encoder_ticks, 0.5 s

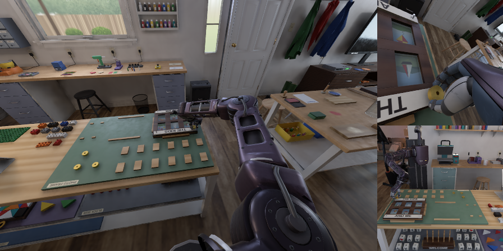R joints 90 56 -113 77 57 -76 108, 540 -441 60, 1 0 -100, 24 -97 0, 20, tips 11 22 104, 20 55 105, 5 55 105, -9 36 47, -18 35 43. Torso joints 634. Base. Camera 116 -56 564, 59 -48 -65, -63 -77 0
3075,2683,761,2919,2698,1189,3279,20,11,22,104,20,55,105,5,55,105,-9,36,47,-18,35,43,634,0,0,2048

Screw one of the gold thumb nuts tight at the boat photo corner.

3062,2648,773,2842,2709,1230,3211,27,10,18,105,20,57,105,5,58,106,-9,36,47,-18,35,43,634,0,0,2048
